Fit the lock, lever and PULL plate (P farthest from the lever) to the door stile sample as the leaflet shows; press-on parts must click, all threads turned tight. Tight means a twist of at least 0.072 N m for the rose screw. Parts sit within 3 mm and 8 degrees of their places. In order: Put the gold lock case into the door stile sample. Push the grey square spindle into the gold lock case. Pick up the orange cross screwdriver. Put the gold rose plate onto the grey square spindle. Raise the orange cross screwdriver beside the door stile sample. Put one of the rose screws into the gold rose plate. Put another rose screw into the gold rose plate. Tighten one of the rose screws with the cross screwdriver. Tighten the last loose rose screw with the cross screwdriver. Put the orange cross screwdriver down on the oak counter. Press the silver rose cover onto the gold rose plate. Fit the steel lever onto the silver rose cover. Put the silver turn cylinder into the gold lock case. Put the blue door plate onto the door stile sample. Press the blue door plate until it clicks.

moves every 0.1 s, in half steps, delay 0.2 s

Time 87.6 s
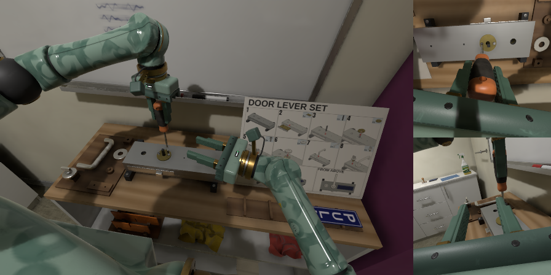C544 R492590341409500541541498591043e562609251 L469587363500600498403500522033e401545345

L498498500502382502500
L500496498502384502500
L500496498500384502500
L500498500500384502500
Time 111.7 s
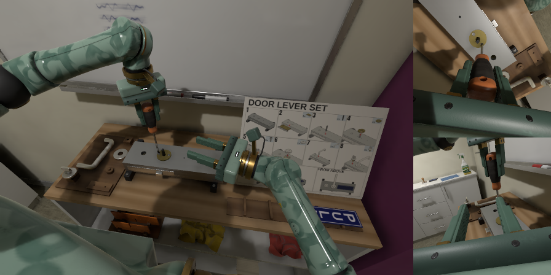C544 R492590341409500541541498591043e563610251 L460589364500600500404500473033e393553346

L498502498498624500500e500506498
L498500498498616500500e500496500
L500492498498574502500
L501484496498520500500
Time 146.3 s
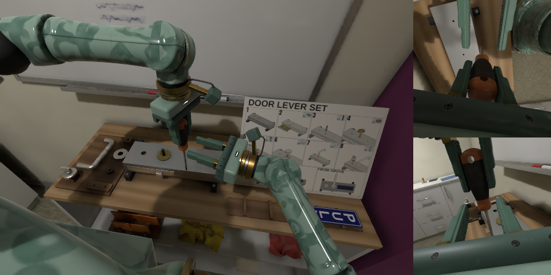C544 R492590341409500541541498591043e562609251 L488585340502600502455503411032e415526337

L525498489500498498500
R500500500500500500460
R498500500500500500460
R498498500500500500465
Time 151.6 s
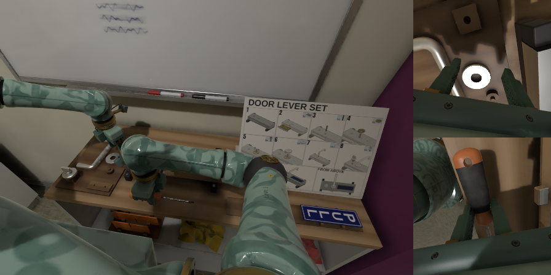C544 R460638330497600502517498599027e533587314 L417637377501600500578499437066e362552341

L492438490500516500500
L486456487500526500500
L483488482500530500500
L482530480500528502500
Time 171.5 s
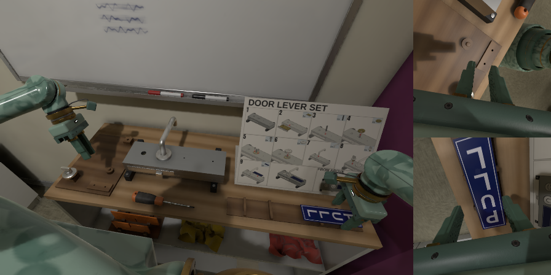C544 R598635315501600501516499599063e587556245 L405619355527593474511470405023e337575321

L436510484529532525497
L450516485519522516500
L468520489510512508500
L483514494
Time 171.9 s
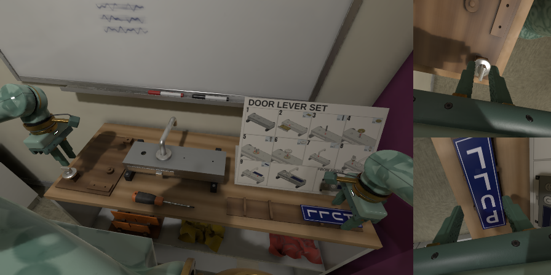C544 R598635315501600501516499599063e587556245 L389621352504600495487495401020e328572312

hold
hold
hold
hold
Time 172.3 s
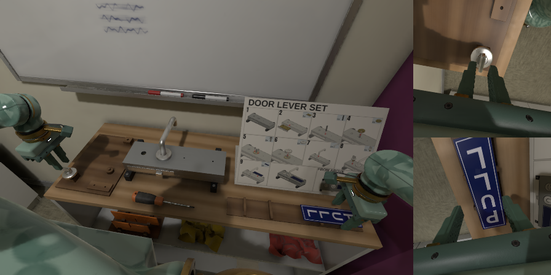C544 R598635315501600501516499599063e587556245 L385624350501600499482499402020e326572309

R493508505500498502500
R487516512500496502500 L500502500
R487518514 L500516500
R489518512500498500500 L498528500500498500500
R495524505500498500500 L498532500
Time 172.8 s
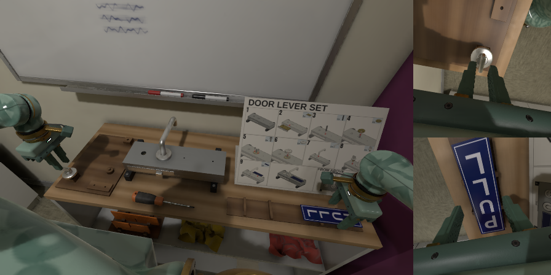C544 R596637317500600500514500599063e587559247 L385625350501600499482499402020e326572309

R498526502 L500528500
R500518500 L500518498
hold
hold
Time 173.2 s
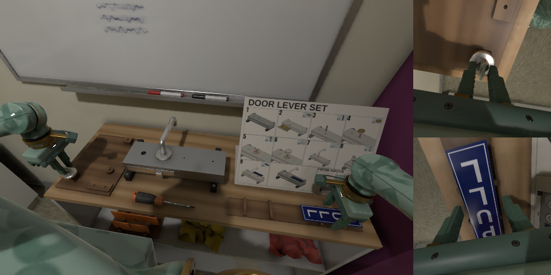C544 R595642318500600500513500599063e587561249 L385631351501600499483499401020e326575308

hold
R500498500500500500460 L500498500500500500480
R500498500500500500460
R498498500500500500460
R498498498500500500490 L500500498
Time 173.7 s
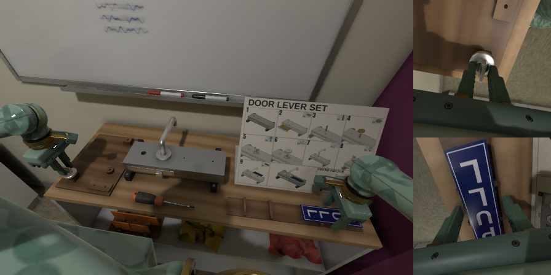C544 R595642317500600500513500599054e587561249 L385631350501600499483499401011e326575308

R500500498500500500490
R500500498500500500490
hold
R500498500
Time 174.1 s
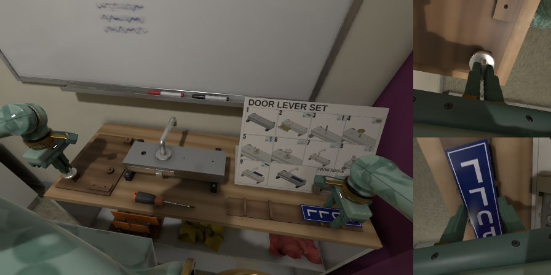C544 R595642317500600500513500599049e587561249 L385631350501600499483499401007e326575308

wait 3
R494476499 L500478500
R484452501 L504452501
R456440505 L518428504
R427438509 L535418508
R412442512 L560430517
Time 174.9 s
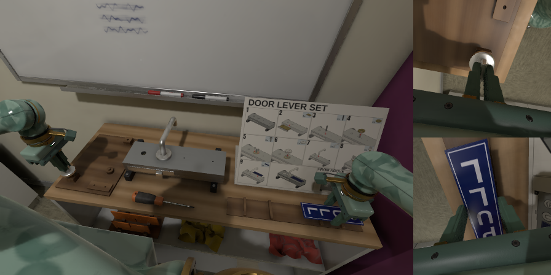C544 R592636318500600500514500599049e587558247 L385625351501600499483499401007e327572310

R403444514 L581448523
R398454517 L595472526
R395464521 L600488528502500500500
R393476524 L603498526
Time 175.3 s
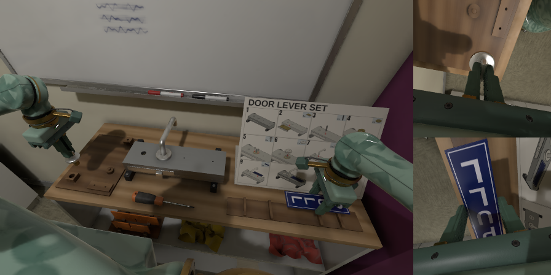C544 R576625321500600501514499599049e587558248 L397613353500600499483499401007e334570320

R392486528e487528569 L603498526
R394494528500502500500e481528578 L602498528
R391496530502502500500e476526583 L602498528
R389500530 L598502527500498500500
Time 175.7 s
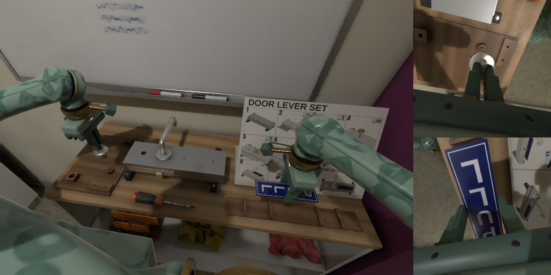C544 R554619326500600500514500599049e586563260 L418611359500600499483499401007e352570334

R391498532 L591502526
R391498530 L572506517
R391498530502502500500 L551508511e552514507
R391498532 L525508505
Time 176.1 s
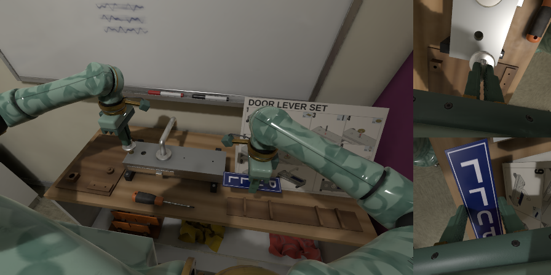C544 R531619333500600501514499599049e580569278 L439612364499600499484499401007e372569342

R391500534 L508504502
R399504540
R410510546
R436516542
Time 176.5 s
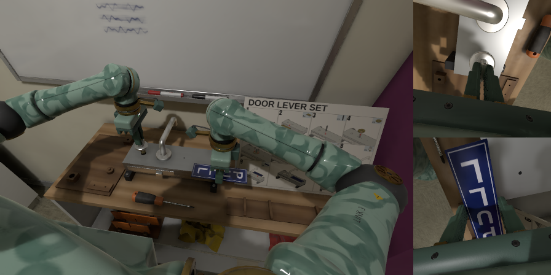C544 R505619342501600501515499599049e563571302 L446613366499600499484499401007e379571343

R459518530
R482512517
hold
R500500498
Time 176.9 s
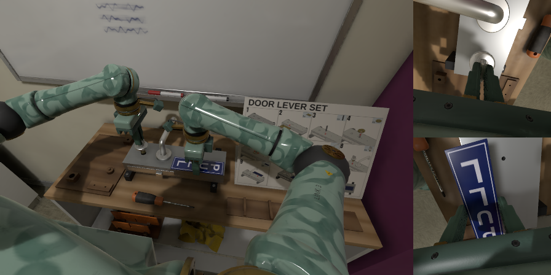C544 R493622349501600501515499599049e554573309 L446613366500600499484499401007e379571343

R500500498
hold
L500500500502502500500
L500506500
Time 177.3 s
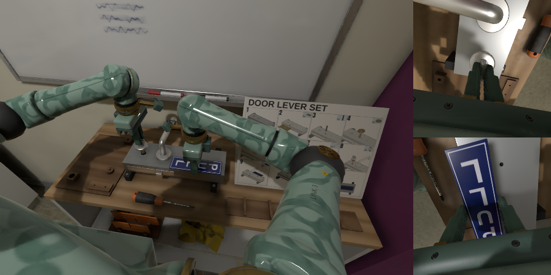C544 R492623350500600501515499599049e554574309 L446613366500600499484499401007e379572343

L500516500
L500524500
L500528498
L500530498
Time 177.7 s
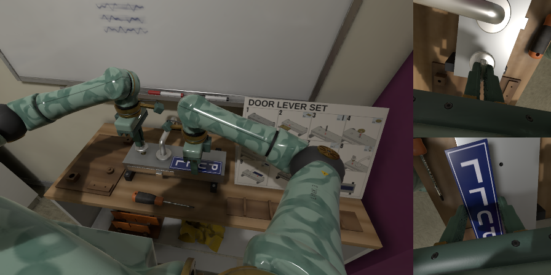C544 R492623350500600501515499599049e554574309 L446616366499600500483500401007e379573343

L498528498
L498526500
L500522500500502500500
L500528500
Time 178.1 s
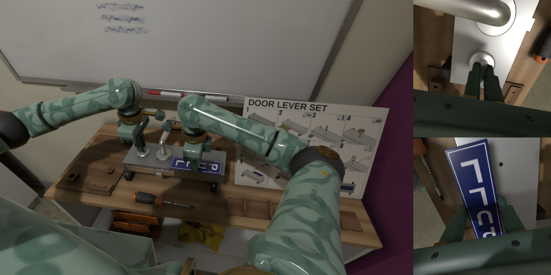C544 R492622350500600501515499599049e554574309 L446622366500600500483500401007e379577341

L500528498
L500526498500500502500
L500514498
L500502498
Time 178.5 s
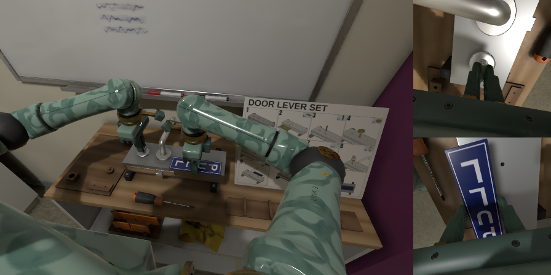C544 R492622349500600502515498599049e554574309 L446622366500600500483500401007e379578341

L500498498
hold
hold
hold
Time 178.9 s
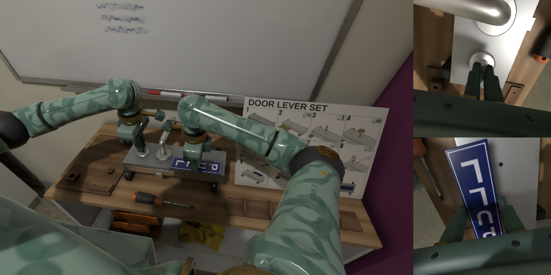C544 R492623350500600501515499599049e554574309 L446622366500600500483500401007e379578341

hold
L502496498
hold
hold
L500498498500500500500
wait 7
L500498498500500500517
hold
hold
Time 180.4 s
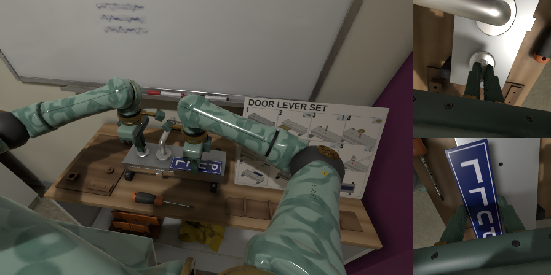C544 R492623350500600501515499599049e554574309 L446622366500600500483500401010e379577341

hold
L498494500
L496474499
L489454496502500502504
L465444482
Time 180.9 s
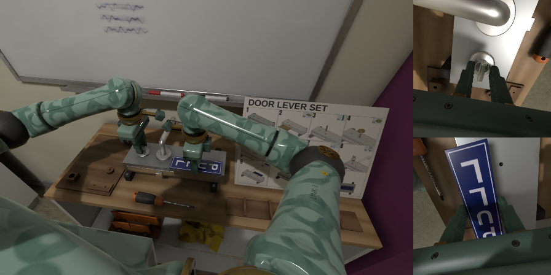C544 R492623350500600501515499599049e554574309 L446622366500600500483500401024e379577341

R500498502 L439442471500500500506
R501498515 L420446464
R502500527 L412454461498500500504
R505502534 L412458461498500500500
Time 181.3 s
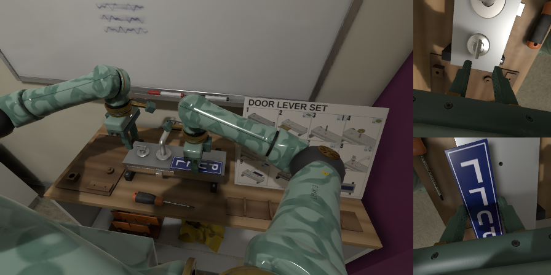C544 R493623350500600501515499599049e554574309 L439611363499600501483501401034e371569342

R505502532 L420462462e424476465
R504504528 L437470470
R503506523500500500500 L455480480
R501506513 L478490489
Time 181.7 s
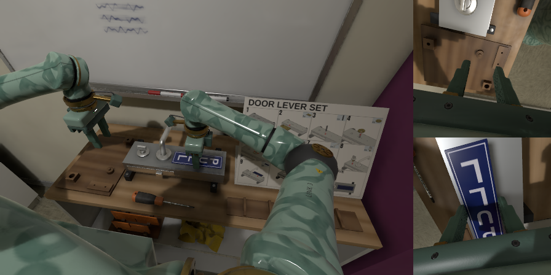C544 R493623357500600501515499599049e551574311 L421602356500600501483501401038e353562336

L493496496500500500503
hold
L500498498
hold
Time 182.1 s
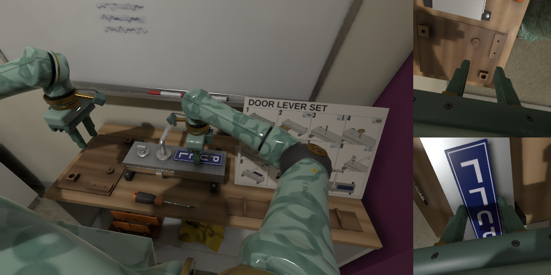C544 R494624360500600501515499599049e550575312 L415599353500600501483501401041e347560333

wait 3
R500500500500500502500
R500504500
R500508498
R498510498
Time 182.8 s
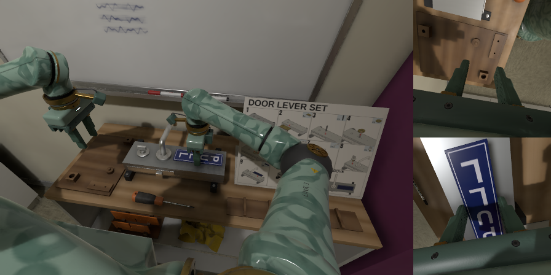C544 R494624360500600501515499599049e550575311 L415599353500600501483501401041e347560333

R498508498
R500504500
hold
hold
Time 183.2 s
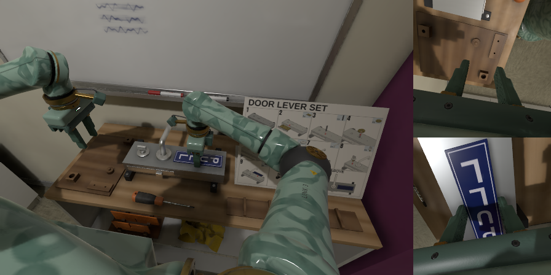C544 R494626359499600501515499599049e550576311 L415599353500600501483501401041e347560333

hold
R500498498500500500510
R500498498500500500508
hold
hold
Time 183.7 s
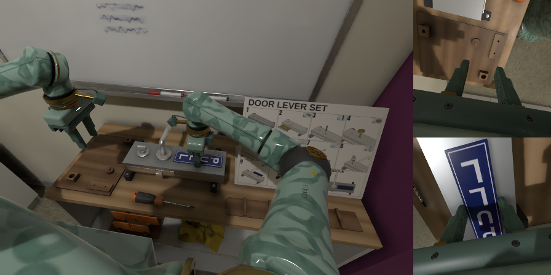C544 R494626360499600501515500599057e550576311 L415599353500600501483501401041e347560333

R498492500
R496480501500502498500
R496478501
hold
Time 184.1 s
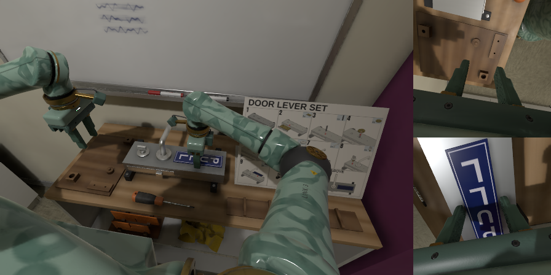C544 R494626360499600501515500599057e550576311 L415599353500600501483501401041e347560333

hold
hold
R500498498500500500469
hold
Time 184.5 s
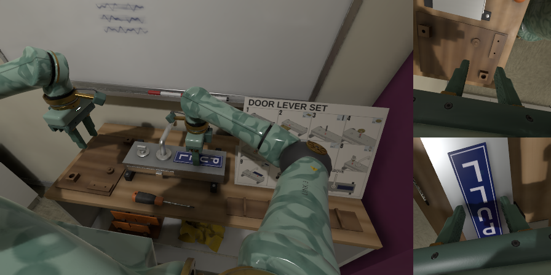C544 R493623360500600501516499599057e549574312 L415599353500600501483501401041e347560333

hold
hold
R500506500
R500516498
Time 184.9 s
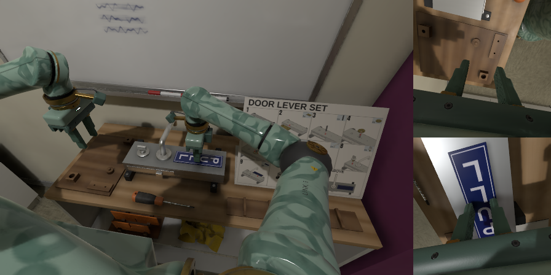C544 R493623360500600501516499599026e549574312 L415599353500600501483501401041e347560333

R500524498
R500524500
R500526500
hold
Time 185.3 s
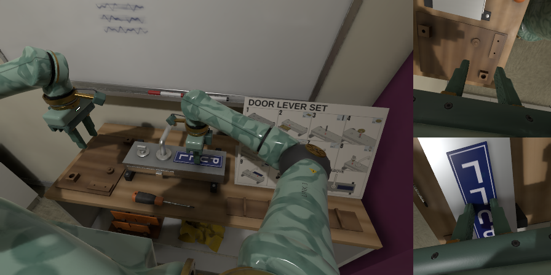C544 R493625360500600501516499599026e549575312 L415599353500600501483501401041e347560333

R502520500
R502510500
R502502500
R500494500
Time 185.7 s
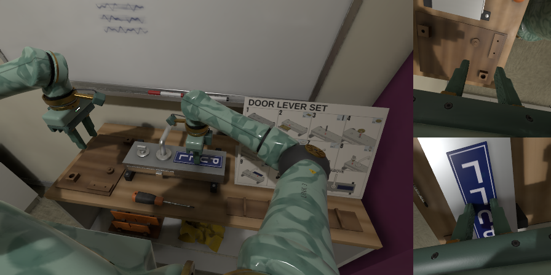C544 R493625360500600500516500599026e549575312 L415599353500600501483501401041e348560333

R500490500
R500490498
hold
hold
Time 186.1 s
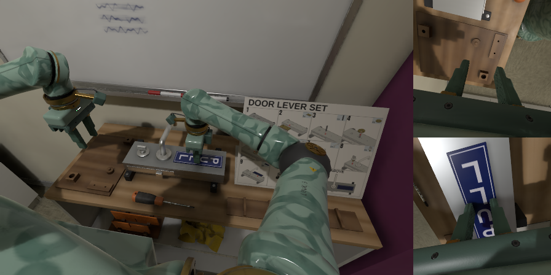C544 R493624360500600501516499599026e549575312 L415599353500600501483501401041e347560333

hold
R500476498500500500503
R504452491500500500509
R513436470
R521432447500500500511
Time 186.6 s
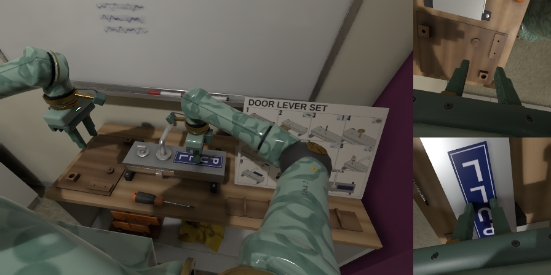C544 R494621360500600501516499599035e551571312 L415599353500600501483501401041e347560333

R532438427e556460469
R537448414498500500510e562466458
R538456410
R536458416498500500504
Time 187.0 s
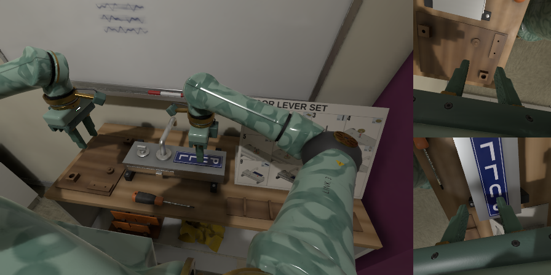C544 R498609350500600502516498599046e558564308 L415599353500600501483501401041e347560333

R529466431
R519476451
R510488473
hold
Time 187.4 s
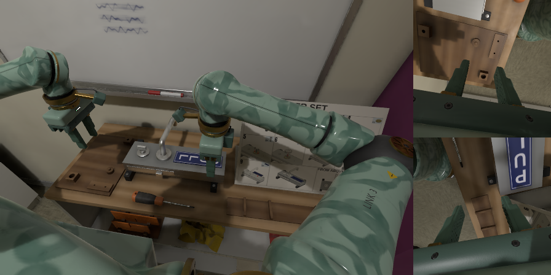C544 R505600333500600502516498599060e569557299 L415599353500600501483501401041e347560333

hold
hold
hold
hold
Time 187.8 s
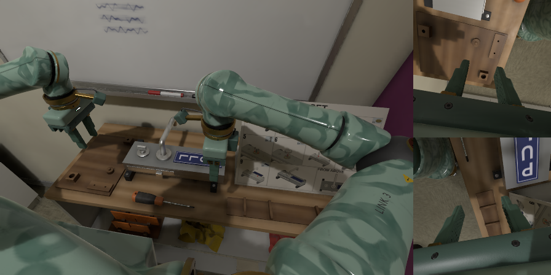C544 R506599330500600501516499599060e571555297 L415599353500600501483501401041e347560333

hold
hold
hold
hold
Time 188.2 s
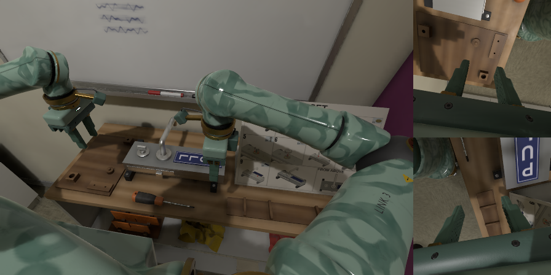C544 R506599330500600501516499599060e571555297 L415599353500600501483501401041e347560333

hold
hold
hold
hold
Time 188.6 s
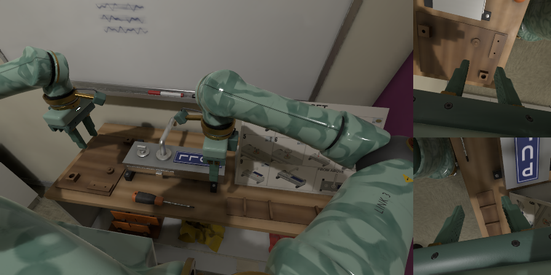C544 R506599330500600501516499599060e571555297 L415599353500600501483501401041e347560333

done
